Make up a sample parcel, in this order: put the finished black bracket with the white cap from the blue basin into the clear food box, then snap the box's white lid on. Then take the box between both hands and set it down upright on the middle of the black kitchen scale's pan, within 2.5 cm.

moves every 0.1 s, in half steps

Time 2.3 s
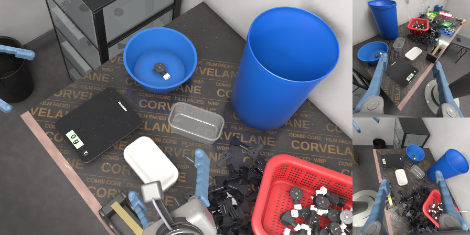C563 R511671306493564576580458543124e568674210 L428707372589543484477511403124e319716328

hold
L505504503500498500500
L514510509499496502460
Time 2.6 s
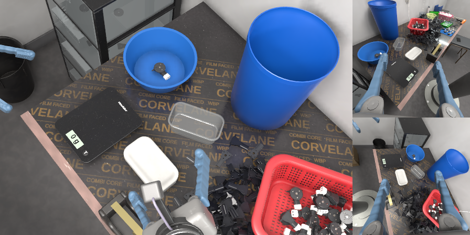C563 R511671306493564576580458543124e568674210 L428707372589543484477511403124e319716328

L531522523497492505500
L550534539496486509500
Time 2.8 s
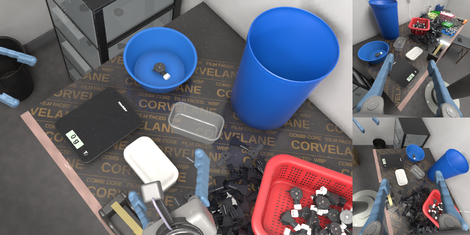C563 R511671306493564576580458543124e568674210 L430708373588544485478511403084e320716329

L570550552494480513500
L585560564495474515500
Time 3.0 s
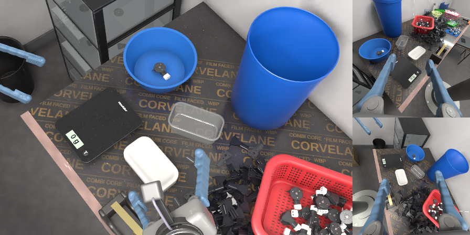C563 R511671306493564576580458543124e568674210 L435712377588547488482508402084e321714333

L594568572494470517500e545486569
L599570577494468517500e559492573
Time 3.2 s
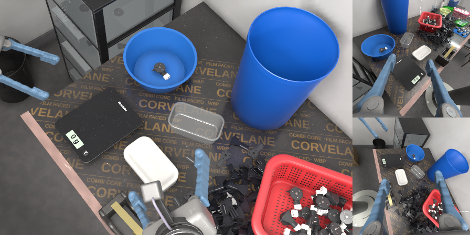C563 R511671306493564576580458543124e568674210 L443718383586551494490506401084e325713339

L601570578494468517500e573502571
L601570578494468517500e588514567
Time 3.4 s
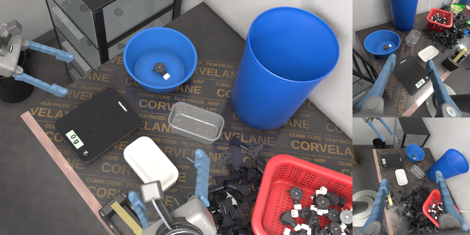C563 R511671306493564576580458543124e568674210 L449722387584554498496503400084e330712345

L601570578494468517500e602526560
L602570576494468517500
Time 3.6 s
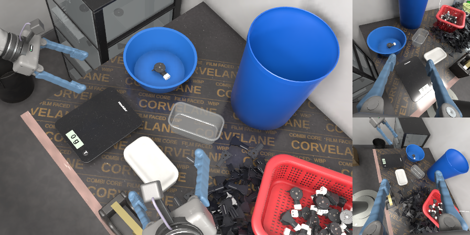C563 R511671306493564576580458543124e568674210 L460730395580560506506501400084e338714351

L602570576494468517500
L602570576494468517500
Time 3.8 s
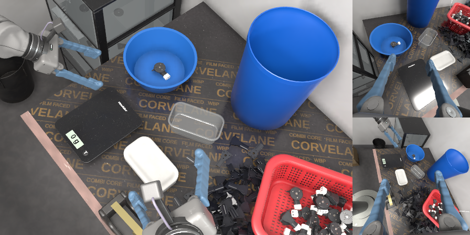C563 R511671306493564576580458543124e568674210 L468736401576564511515499401084e348717355

L602570576494468517500
L602570574493468519500
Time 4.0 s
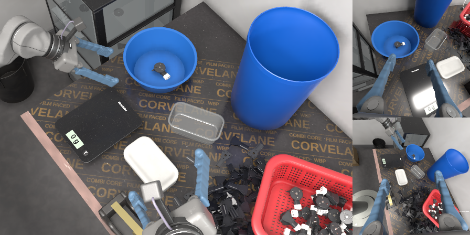C563 R511671306493564576580458543124e568674210 L476742408572567516523498403084e359719358

L602570574493468519500
L602570574493468519500
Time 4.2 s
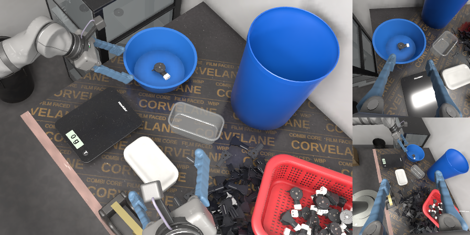C563 R511671306493564576580458543124e568674210 L485748414567572520532497405084e371720361

L601570573494468517500e646484523
L601572573494468517500e645460525
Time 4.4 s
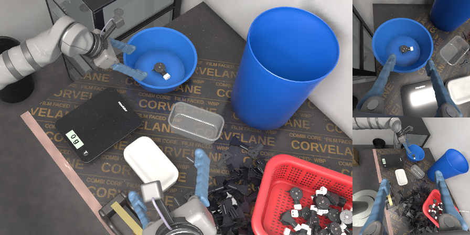C563 R511671306493564576580458543124e568674210 L493754420561576524540497408084e383720363

L597572571496468518500e645442525
L590574568495468520500e653432516
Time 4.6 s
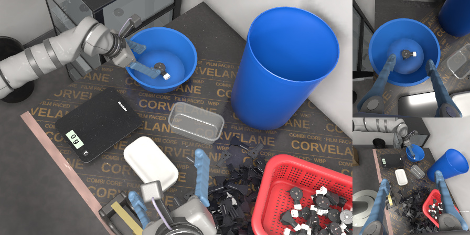C563 R511671306493564576580458543124e568674210 L502760426555579527548497412084e395715365

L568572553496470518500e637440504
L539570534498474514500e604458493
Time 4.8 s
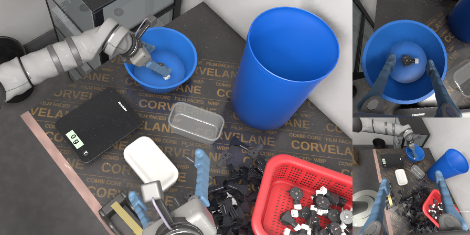C563 R511671306493564576580458543124e568674210 L509766431548582530555498417084e407710366

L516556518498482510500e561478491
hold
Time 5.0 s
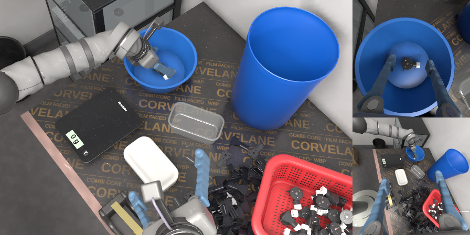C563 R511671306493564576580458543124e568674210 L511771432544584532559499420084e414707365

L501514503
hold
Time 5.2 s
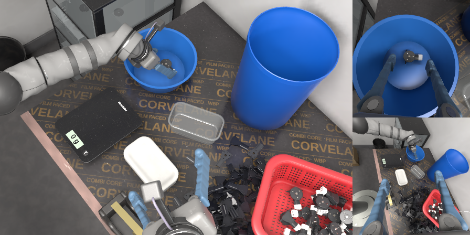C563 R511671306493564576580458543124e568674210 L511773433542585532561500421084e415707364

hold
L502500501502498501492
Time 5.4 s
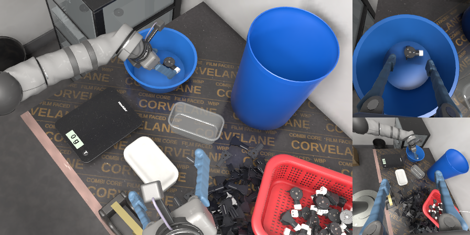C563 R511671306493564576580458543124e568674210 L511774433542585532562500421084e415707364

L505500503503500497500
L510500507505500494500
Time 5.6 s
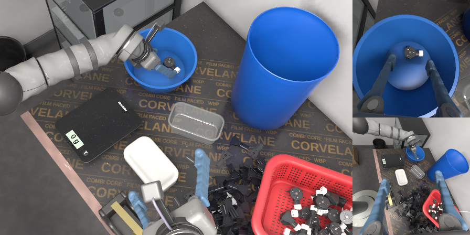C563 R511671306493564576580458543124e568674210 L511773433542584533562500421084e415707364

L520504514510500489500
L532504521515500483500
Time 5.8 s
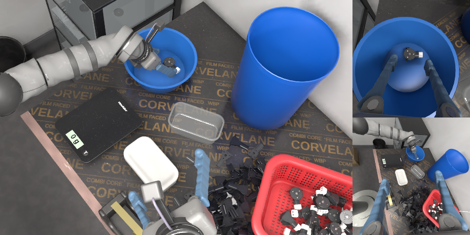C563 R511671306493564576580458543124e568674210 L512773433543583534562500421076e416708364

L539508525516502479500
L537512526517502477500
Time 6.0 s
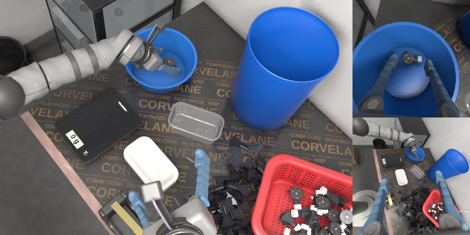C563 R511671306493564576580458543124e568674210 L515774436549579538562500421076e417709362

L527518522515502483500
L516526512
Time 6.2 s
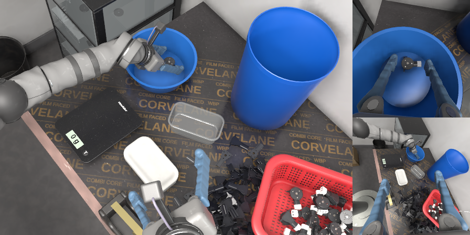C563 R511671306493564576580458543124e568674210 L518775438554574541561500421076e418711361

L506526505504500495500
L502520501
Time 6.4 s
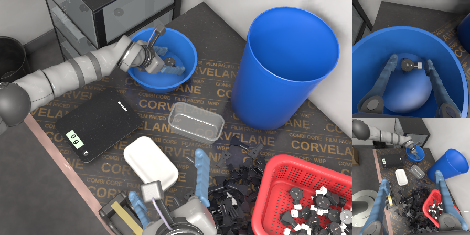C563 R511671306493564576580458543124e568674210 L519778438555572542561500421076e420712360

L500512500
hold
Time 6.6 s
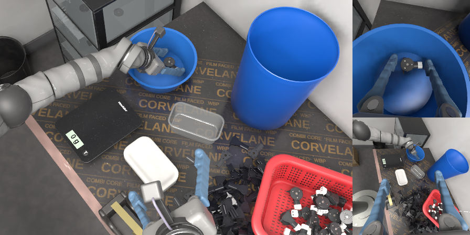C563 R511671306493564576580458543124e568674210 L519779438555572542561500421076e420712359

hold
L500502500500500500469
hold
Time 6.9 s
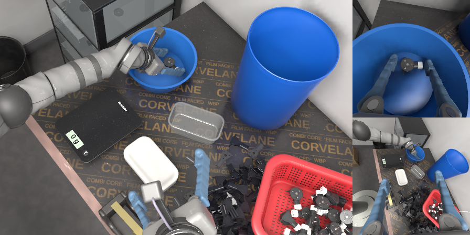C563 R511671306493564576580458543124e568674210 L519779438555572542561500421076e421712359

hold
hold
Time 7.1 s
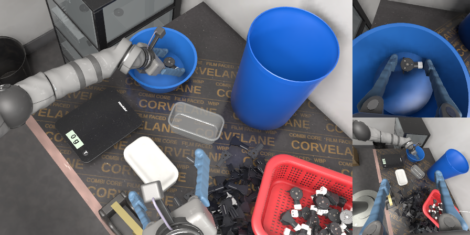C563 R511671306493564576580458543124e568674210 L519779438555572542561500421069e421712359

hold
hold
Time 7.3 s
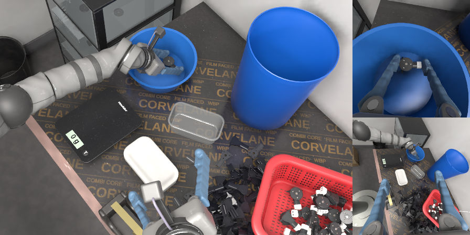C563 R511671306493564576580458543124e568674210 L519779438555572542561500421060e421712359

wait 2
L500488500500498500500
L499474502500494500500
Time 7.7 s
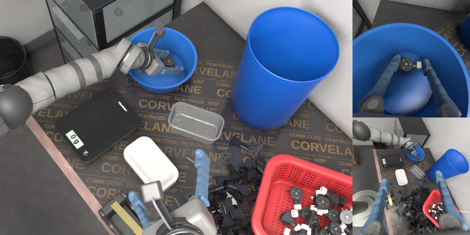C563 R511671306493564576580458543124e568674210 L519779438555572542561500421060e420712359

L499446502499490502500
L500422500497486501500e475466530
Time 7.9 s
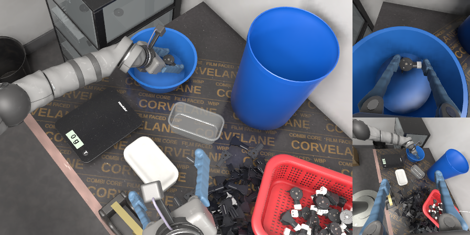C563 R511671306493564576580458543124e568674210 L519776439554572544563500423060e419712360

L503400495497480503500e472442542
L502394486495476502500e476424546
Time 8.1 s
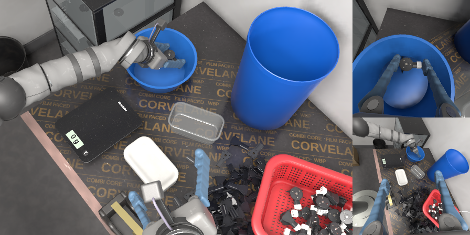C563 R511671306492564576580458543124e568674210 L519768438551573546567500426060e416708363

L510408465494476504500e488422541
L518430442494474504500e502426529
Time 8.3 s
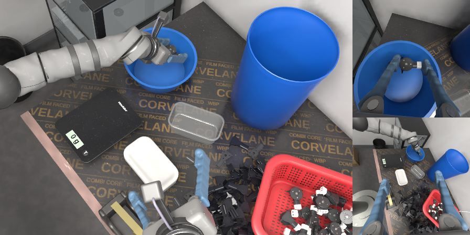C563 R511671306492564576580458543124e568674210 L520759436548573549572499431060e415702367

L529460414494474504500e518434517
L536482393494474504500e536436508
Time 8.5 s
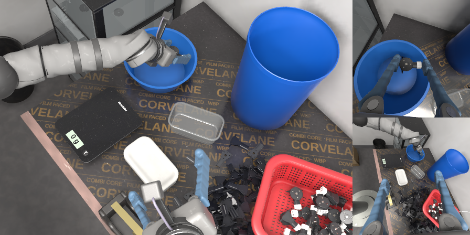C563 R511671306493564576580458543124e568674210 L522755430543574551577499436060e415696369

L541498378494474504500e554436498
L544504373496474505500e569434488
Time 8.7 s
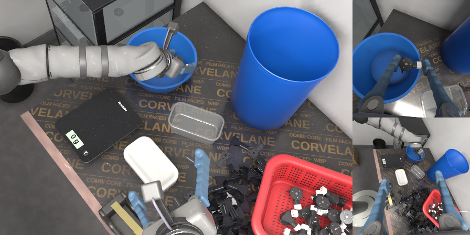C563 R511671306493564576580458543124e568674210 L525754420539576553581498442060e419691369

L545506369496474505500e583432477
L545508369496474505500e596430465
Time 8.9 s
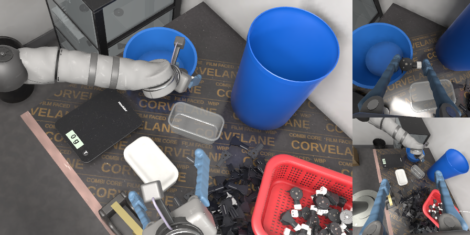C563 R511671306493564576580458543124e568674210 L529755409534576555586499448060e425686368

L545508369494474504500e604430451
L542510376494474504500e607436441
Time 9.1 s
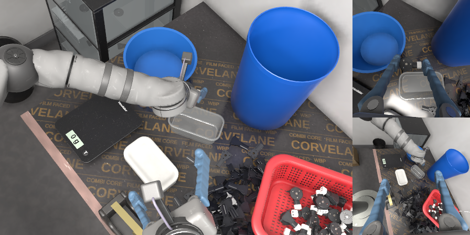C563 R511671306493564576580458543124e568674210 L532756398530578556589499455060e433680364

L533522405496476505500e592460439
L520536437496480505500e571492447
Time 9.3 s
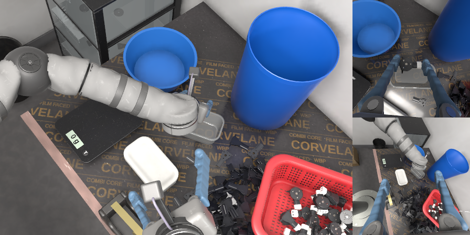C563 R511671306493564576580458543124e568674210 L536757389525579557592499461060e442675359

L510534469497486503500
hold
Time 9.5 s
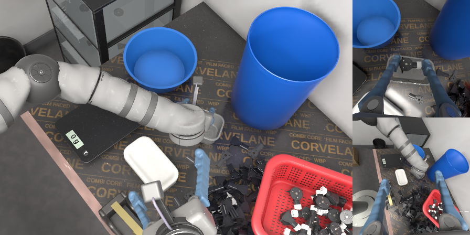C563 R511671306493564576580458543124e568674210 L537760385521580557594500466060e446676355

hold
hold
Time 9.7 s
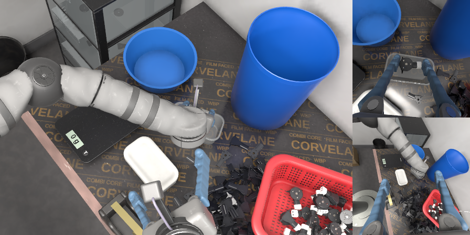C563 R511671306493564576580458543124e568674210 L537761385520580557594500467060e447677355

L501500498
hold
L501508498
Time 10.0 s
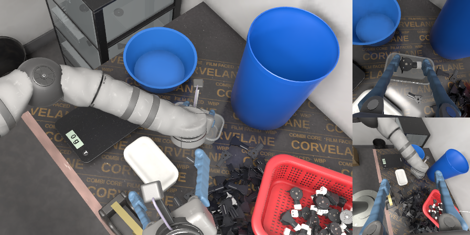C563 R511671306493564576580458543124e568674210 L537761385520580557594500467060e447677355

L501524498
L501546498
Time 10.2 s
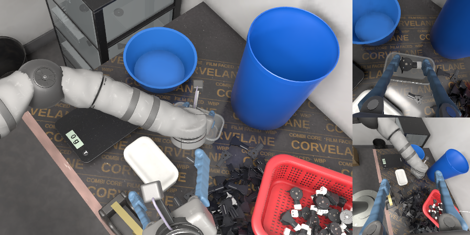C563 R511671306493564576580458543124e568674210 L537762385520580557594500467060e447678354

L501564498
L500572500
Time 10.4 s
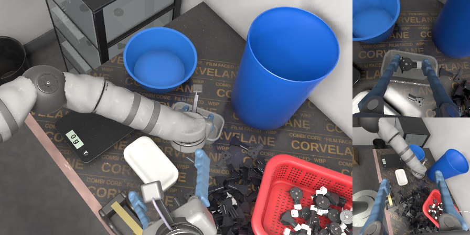C563 R511671306493564576580458543124e568674210 L537769384520580557594500467060e448681353

L500568500
L501556498
